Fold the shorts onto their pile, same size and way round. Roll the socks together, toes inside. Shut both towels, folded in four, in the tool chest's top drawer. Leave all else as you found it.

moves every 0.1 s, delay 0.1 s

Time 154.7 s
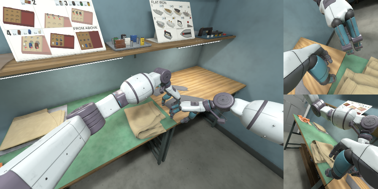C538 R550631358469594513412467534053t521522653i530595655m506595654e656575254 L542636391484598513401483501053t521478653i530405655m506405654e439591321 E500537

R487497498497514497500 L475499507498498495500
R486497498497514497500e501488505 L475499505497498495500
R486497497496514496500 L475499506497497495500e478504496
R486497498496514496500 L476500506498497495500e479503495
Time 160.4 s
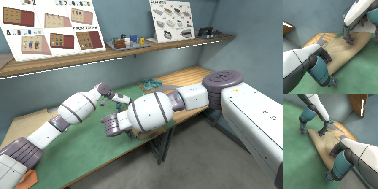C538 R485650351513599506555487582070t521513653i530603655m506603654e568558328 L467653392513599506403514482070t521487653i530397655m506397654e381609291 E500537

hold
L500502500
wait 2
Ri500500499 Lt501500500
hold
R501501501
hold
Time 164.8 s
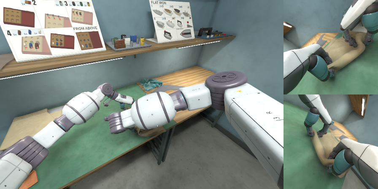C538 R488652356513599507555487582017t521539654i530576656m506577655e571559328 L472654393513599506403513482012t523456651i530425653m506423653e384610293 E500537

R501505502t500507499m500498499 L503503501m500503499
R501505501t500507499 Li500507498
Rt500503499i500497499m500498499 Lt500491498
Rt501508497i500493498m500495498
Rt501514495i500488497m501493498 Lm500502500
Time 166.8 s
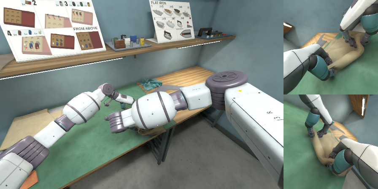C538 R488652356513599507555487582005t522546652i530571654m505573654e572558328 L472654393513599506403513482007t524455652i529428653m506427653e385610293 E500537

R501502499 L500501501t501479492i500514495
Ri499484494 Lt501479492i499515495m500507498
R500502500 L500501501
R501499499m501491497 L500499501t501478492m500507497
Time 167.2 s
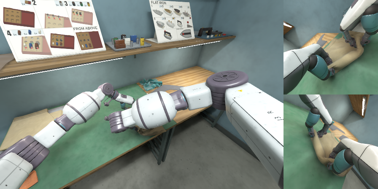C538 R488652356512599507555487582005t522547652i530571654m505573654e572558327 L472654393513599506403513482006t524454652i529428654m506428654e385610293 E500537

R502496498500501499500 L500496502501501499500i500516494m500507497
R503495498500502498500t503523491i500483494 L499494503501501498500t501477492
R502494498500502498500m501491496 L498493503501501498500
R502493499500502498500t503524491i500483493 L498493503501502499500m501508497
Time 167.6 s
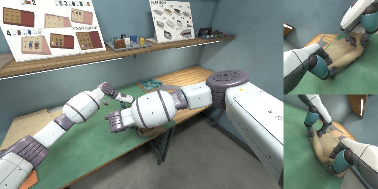C538 R489650356514599507556486581004t522547652i530570654m506572654e572557327 L472652393514599506403515483006t523454652i530428654m506428654e385610293 E500537

R502493498 L498492503501502499500t501477491
R505491498500501498500e501492501 L502490503501500498500i499517494
R510488498501500497500e502487501 L505487502501499497500
R512486498501499496500e503480501 L508485501502499497500
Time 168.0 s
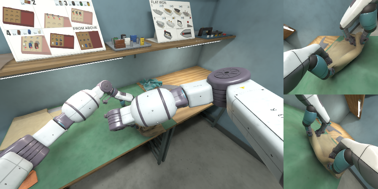C538 R491645355517598508557484580004t522547652i530571654m506572654e572555327 L473648394517598507403518485005t524453652i529427654m506428654e385609293 E500537

R512485499501499496500e500471501 L508483501502498497500t501477491i500518493
R512486498501499496500e500471501 L508484501502498496500
R512486498501499496500 L508484501502499496500
R513487498501499496500 L509486500502499497500m500509496e499498500
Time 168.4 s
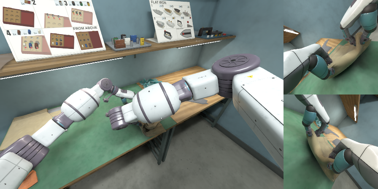C538 R496639356521597511555479581004t522547652i530571654m506572654e572544328 L477641394522597510404523483005t524453652i530428655m506428654e385609293 E500537

R513484500501499496500 L509483501502498497500
R513485499501498496500 L509484500502498496500
R513486498501498496500 L509486500502499496500
R513483499501497496500 L508482499502497496500
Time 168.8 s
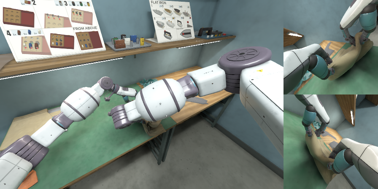C538 R501633356526596514551474582004t522547652i530571654m506572654e575539327 L482635394526596513406528482005t524453652i530428655m506428654e384609293 E500537

R514480499502496495500e509480496 L506478497503495495500
R514478498503494494500e507476496 L504477495504494495500
R513477497504494494500e506476496 L504476494505493494500
R514478497504494494500 L504478493504493494500e489504490
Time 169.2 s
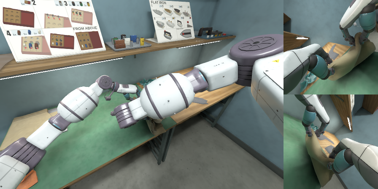C538 R507624356531593520543467584004t523547652i530570654m506572654e579531325 L485626392531593519409535477005t523453652i530428655m506428654e382610291 E500537

R514476499503494494500 L504475495504493494500
R514476500503494494500 L505474495504493494500
R514479498503493494500 L505480493504494494500
R514477499504493494500 L504476495505494494500
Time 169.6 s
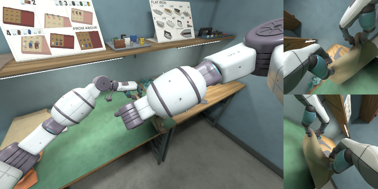C538 R513614356536589528532459585004t523547652i530570654m506572654e583521323 L488616390537589528415544470005t523453652i530428655m506428654e378611287 E500537

R514477499504494494500 L504477494504493494500
R514478499504494494500e510478490 L505477494504493494500
R514477499504494494500e510476489 L505477494504493495500
R510479501504492495500e511480489 L501479494504492496500
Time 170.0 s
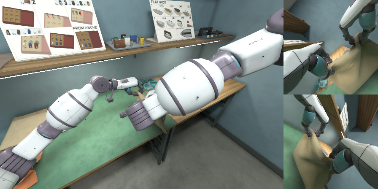C538 R519603356540584538520452585004t523547652i530571654m506572654e588512318 L490606388541584537423553465005t523453652i530428655m506428654e377613283 E500537

R505482504503490496500e516486489 L495481494505490497500
R502484506503489497500e518492489 L492483493505489497500
R501484507504489498500m500491496e517489488 L492484492504488498500
R501483508504489498500 L492483492504488498500
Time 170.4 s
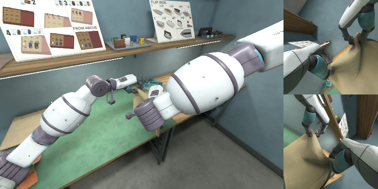C538 R521596359538579548505447585004t523547652i530570654m506572654e595506314 L488598385538579548431559457005t523453652i530428655m506428654e375616279 E500537

R501484507504488498500 L492485492504488498500
R500483507504488498500e522494486 L493484493504489498500
R501484508504489498500e529503486 L493483492504489498500
R502484508504489498500e533511485 L493484493504488498500
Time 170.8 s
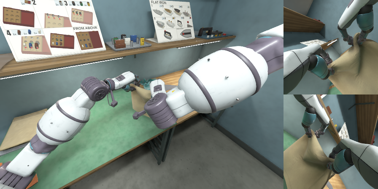C538 R521589362532575558489442581003t523547652i530571654m506572654e602501308 L485591383531575558441563450005t523453652i530428654m506428654e377622275 E500537

R501485508504488498500e535516484 L493485493504488498500
R501483508505488499500e536515482 L493484493504488498500
R502484508504488499500e536517480 L493485492504488499500
R502484508504488498500e536518479 L493485492504488499500
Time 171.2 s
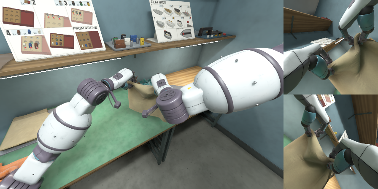C538 R521582366523571567474438574004t523547652i530571654m506572654e616506301 L481584380523571567453568444005t522453652i530428654m506428654e384630271 E500537

R502484508505488498500e533518479 L493484493504488498500
R502489506503491499500e522514484 L495490496503492499500
Re511508492 L497496499502496500500t502477491
Ri499482493 L498498500
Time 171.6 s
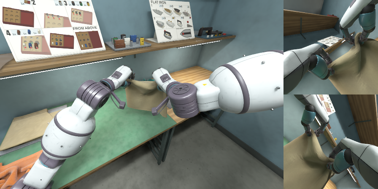C538 R520576369515567573462436567004t523547652i530571654m506572654e628512294 L478578378515567573462572442005t522453652i530428655m506428654e391635270 E500537

R500500501501500500500
hold
L499500500
hold
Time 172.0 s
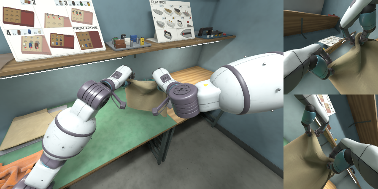C538 R520576369514567573462435566004t524547652i531571655m506572654e629514293 L478578377514567573463572442005t522453652i530428654m506428654e393636270 E500537

hold
hold
hold
hold
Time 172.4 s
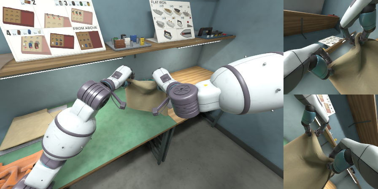C538 R520576369514567573462435566004t524547652i531571655m506572654e629514293 L478578377514567573463572442005t522453652i530428654m506428654e393636270 E500537

hold
hold
hold
hold
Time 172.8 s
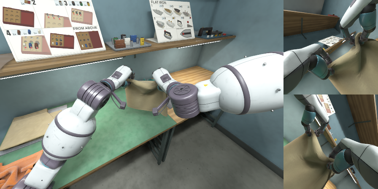C538 R520576369514567573462435566004t524547652i531571655m506572654e629514293 L478578377514567573463572442005t522453652i530428654m506428654e393636270 E500537

hold
hold
hold
hold
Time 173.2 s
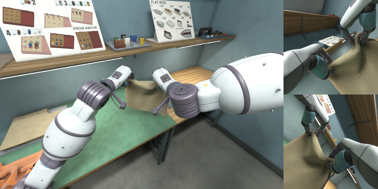C538 R520576369514567573462435566004t524547652i531571655m506572654e629514293 L478578377514567573463572442005t522453652i530428654m506428654e393636270 E500537

hold
hold
hold
hold
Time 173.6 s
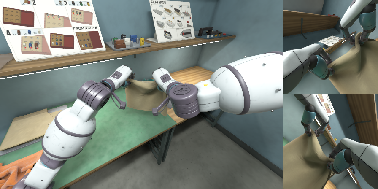C538 R520576369514567573462435566004t524547652i531571655m506572654e629514293 L478578377514567573463572442005t522453652i530428654m506428654e393636270 E500537

hold
hold
hold
hold
hold
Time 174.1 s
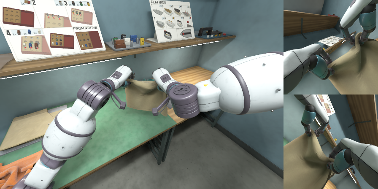C538 R520576369514567573462435566004t524547652i531571655m506572654e629514293 L478578377514567573463572442005t522453652i530428654m506428654e393636270 E500537

hold
hold
hold
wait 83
Re503511500
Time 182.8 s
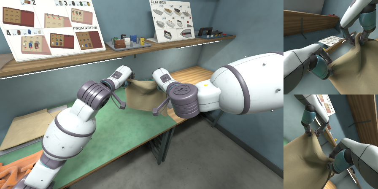C538 R520576369514567573462435566004t524547652i531571655m506572654e629514293 L478578377514567573463572442005t522453652i530428654m506428654e393636270 E500537

Re509523499
Re509528499
Re511530498
Re509530499
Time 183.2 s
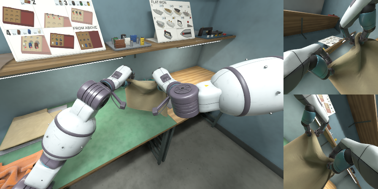C538 R520576369514567573462436566004t524547652i531571655m506572654e632521293 L478578377514567573463572442005t522453652i530428654m506428654e393636270 E500537

Re507530498
Re508530497
Re507529497
Re504531498
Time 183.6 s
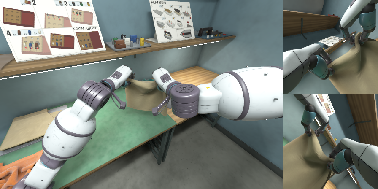C538 R520576369514567573462436566004t524547652i531571655m506572654e635534292 L478578378514566573463572442005t522453652i530428654m506428654e393636270 E500537

Re505528497
Re503527497
Re502528497
Re501528497
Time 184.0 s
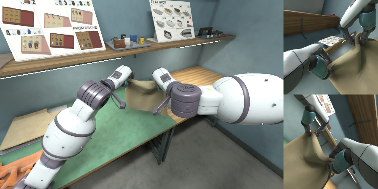C538 R520576369514567573462436566004t524547652i531571655m506572654e637545291 L478578377514567573463572442005t522453652i530428654m506428654e393636270 E500537

Re500527497
Re499527497
Re499528496
Re498529496
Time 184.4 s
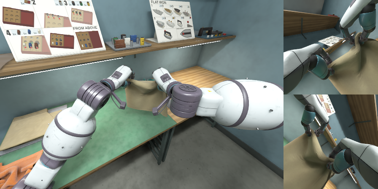C538 R520576369514567573462436566004t524547652i531571655m506572654e637557290 L478578377514567573463572442005t522453652i530428654m506428654e393636270 E500537

Re497529496
R502501501500501500500e497529496
R502500501e496528496
Re495528496
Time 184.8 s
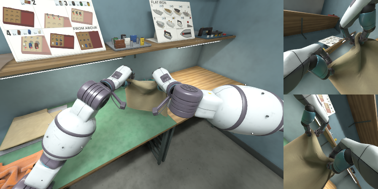C538 R520576369514567573462436566004t524547652i531571655m506572654e636569289 L478578377514567573463572442005t522453652i530428655m506428654e393636270 E500537

Re494529495
Re493529495
Re492529495
Re491530495
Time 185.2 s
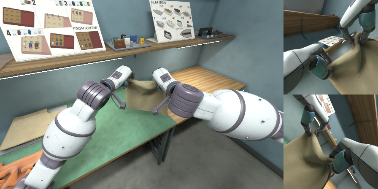C538 R520576369514567573462436566004t524547652i531571655m506572654e634581287 L478578378514567573463572442005t522453652i530428655m506428654e393636270 E500537

Re490530494
Re490528494
hold
hold
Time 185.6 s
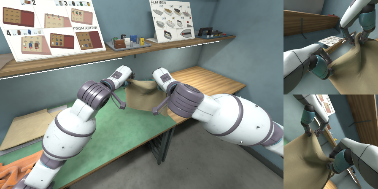C538 R520576369514567573462436566004t524547652i531571655m506572654e630593284 L478578378514567573463572442005t522453652i530428655m506428654e393636270 E500537

hold
hold
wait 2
Le483488504
Le469477507
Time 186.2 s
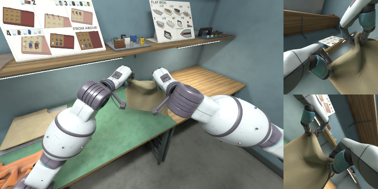C538 R520576369514567573462435566004t524547652i531571655m506572654e629594284 L478578378514567573463572442005t522453652i530428655m506428654e393636270 E500537

Le466472508
L499500500e468471507
Le469470507
Le471469507
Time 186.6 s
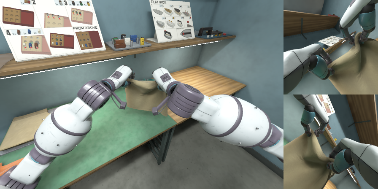C538 R520576369514567573462435566004t524547652i531571655m506572654e629594284 L478578377514566573463572442005t522453652i530428654m506428654e380625273 E500537

Le473469506
Le482477504
hold
hold
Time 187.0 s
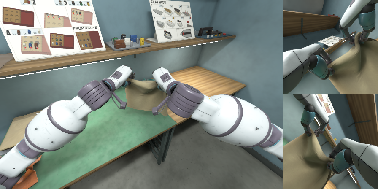C538 R520576369514567573462435566004t524547652i531571655m506572654e629594284 L478578377514566574463572442005t522453652i530428654m506428654e370614276 E500537

hold
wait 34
B499501501
B498504504
B497509508
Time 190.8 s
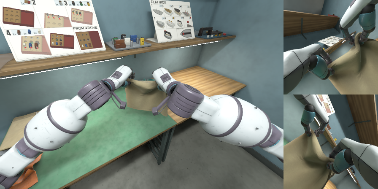C538 R520576369514567573462435566004t524547652i531571655m506572654e629594284 L478578377515567573463572442005t522453652i530428654m506428654e370614276 E500537

B496513512
B494517515
B492521518
B491524521
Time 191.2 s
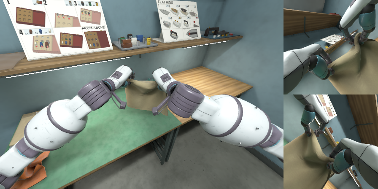C538 R520576369514567573462435566004t524547652i531571655m506572654e629594284 L478578377514567573463572442005t522453652i530428654m506428654e370614275 E500537

B490526524
B489529526
B488532528
B487534530
